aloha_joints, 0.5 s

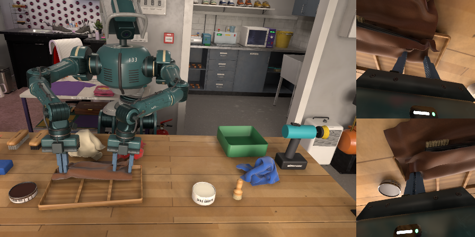R joints 90 16 -97 54 89 -77 34, 633 -121 54, 16 1 -99, -10 100 -1, 3. L joints 85 14 -87 54 86 -80 43, 617 82 51, 10 -10 -99, -3 99 -10, 44. Torso joints 396. Base. Camera 1351 229 604, -90 5 -43, 3 100 6
[1.486, 0.239, -1.523, 0.948, 1.499, -1.402, 0.742, 0.40, 1.571, 0.271, -1.697, 0.946, 1.549, -1.339, 0.588, 0.03, 0.396, 0.000, 0.000, 0.000]

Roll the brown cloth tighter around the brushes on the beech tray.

[1.482, 0.290, -1.523, 1.067, 1.488, -1.407, 0.810, 0.40, 1.589, 0.341, -1.714, 1.104, 1.543, -1.338, 0.675, 0.06, 0.399, 0.000, 0.000, 0.000]
